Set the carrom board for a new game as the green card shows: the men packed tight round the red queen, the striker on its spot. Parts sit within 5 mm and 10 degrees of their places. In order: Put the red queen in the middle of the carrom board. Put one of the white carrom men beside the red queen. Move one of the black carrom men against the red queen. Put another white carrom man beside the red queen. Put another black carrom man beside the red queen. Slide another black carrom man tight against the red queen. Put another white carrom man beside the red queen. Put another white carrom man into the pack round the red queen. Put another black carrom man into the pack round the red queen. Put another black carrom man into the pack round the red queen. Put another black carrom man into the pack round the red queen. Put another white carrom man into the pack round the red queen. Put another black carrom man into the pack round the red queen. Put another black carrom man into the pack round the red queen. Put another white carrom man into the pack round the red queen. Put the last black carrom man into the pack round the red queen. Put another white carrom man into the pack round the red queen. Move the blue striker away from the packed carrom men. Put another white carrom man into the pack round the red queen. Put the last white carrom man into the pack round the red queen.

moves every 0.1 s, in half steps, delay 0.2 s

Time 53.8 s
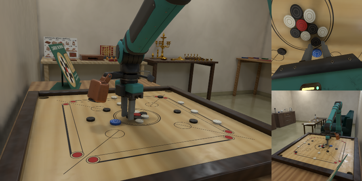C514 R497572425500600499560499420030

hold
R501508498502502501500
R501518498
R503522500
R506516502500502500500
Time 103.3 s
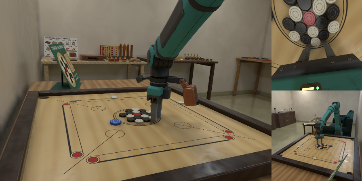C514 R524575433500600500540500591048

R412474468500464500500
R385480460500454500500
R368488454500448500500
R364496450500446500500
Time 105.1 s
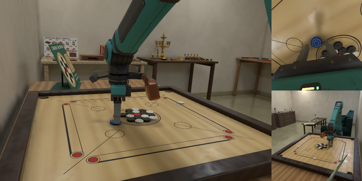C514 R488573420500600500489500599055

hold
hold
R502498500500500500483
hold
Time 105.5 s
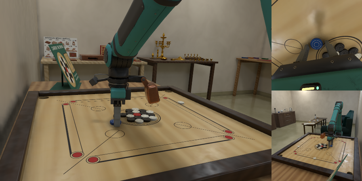C514 R488575420500600500489500599055

hold
hold
R500496498
R500484498
R502474502
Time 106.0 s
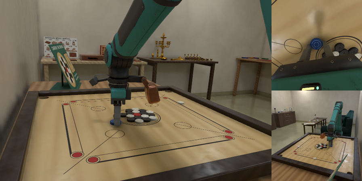C514 R488575420500600500489500599040

R514470522500492500500
R529474545500486500500
R550482578500476500500
R565486604500468500500
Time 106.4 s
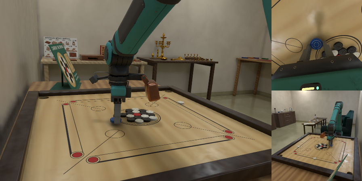C514 R489573421500600500489500599040

R574488620500462500500
R581488629502458500500
R583488633502456501500
R585490635502456501500
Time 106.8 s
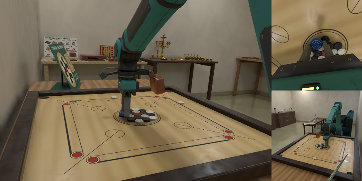C514 R497570434500600499475501597040

R584492636502456501500
R585494636501458498500
R585496638501458498500
R585498638501458498500
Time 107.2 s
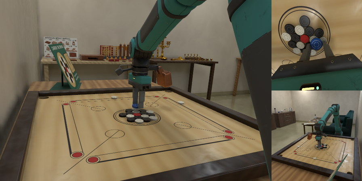C514 R509569454499600499453500588040

R585500638502458501500
R585502636502456501500
R584504636502456501500
R583504636501456499500
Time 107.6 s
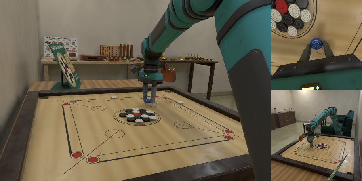C514 R522569475500600499435501576040

R582506634501458499500
R579508629502460499500
R572508616502464499500
R562508598503468501500
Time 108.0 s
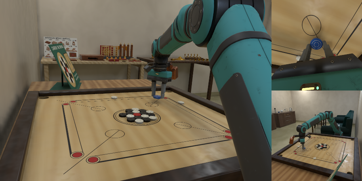C514 R534570496500600499419500559040

R546506571500476500500
R529502546
R514500524500492500500
hold
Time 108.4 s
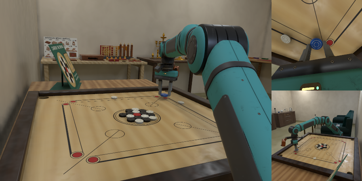C514 R544571512500600500410500544040

hold
hold
hold
R498506496
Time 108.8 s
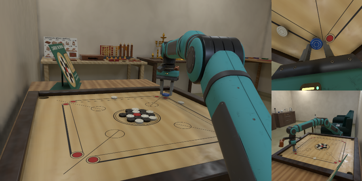C514 R546572516500600499409500540040

R498514495
R498518495
R498514495
hold
R498500496502500499515
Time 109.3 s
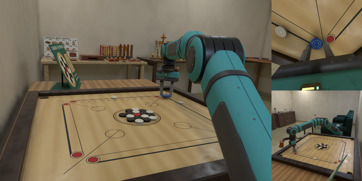C514 R546574515500600499409500540040

R499498498
hold
R499498498500500500500
R501496497
